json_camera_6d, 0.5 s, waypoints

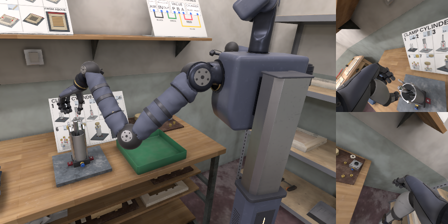R 305 -201 1302, -4 93 37, -17 -37 91, 96, tips 15 -12 123, 21 106 124, 4 106 125, -13 107 122, -28 104 102. L -419 -6 936, -8 92 37, 97 16 -20, 31, tips 15 -23 125, 21 -70 126, 4 -70 125, -12 -70 122, -28 -72 110. Camera 647, 4 -93 -37
{"right": {"position": [0.305, -0.201, 1.302], "rotation": [-0.984, 0.030, -0.175, -0.173, -0.370, 0.913], "gripper": 0.096, "thumb": [0.015, -0.012, 0.123], "index": [0.021, 0.106, 0.124], "middle": [0.004, 0.106, 0.125], "ring": [-0.013, 0.107, 0.122], "little": [-0.028, 0.104, 0.102]}, "left": {"position": [-0.419, -0.006, 0.936], "rotation": [0.245, -0.345, 0.906, 0.966, 0.162, -0.199], "gripper": 0.031, "thumb": [0.015, -0.023, 0.125], "index": [0.021, -0.070, 0.126], "middle": [0.004, -0.070, 0.125], "ring": [-0.012, -0.070, 0.122], "little": [-0.028, -0.072, 0.110]}}

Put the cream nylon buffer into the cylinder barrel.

{"right": {"position": [0.327, -0.200, 1.303], "rotation": [-0.991, 0.014, -0.136, -0.131, -0.371, 0.919], "gripper": 0.096, "thumb": [0.015, -0.012, 0.123], "index": [0.021, 0.106, 0.124], "middle": [0.004, 0.106, 0.125], "ring": [-0.013, 0.107, 0.122], "little": [-0.028, 0.104, 0.102]}, "left": {"position": [-0.414, -0.018, 0.967], "rotation": [0.286, -0.339, 0.896, 0.955, 0.177, -0.238], "gripper": 0.032, "thumb": [0.015, -0.023, 0.125], "index": [0.021, -0.070, 0.126], "middle": [0.004, -0.070, 0.125], "ring": [-0.012, -0.070, 0.122], "little": [-0.028, -0.073, 0.110]}}
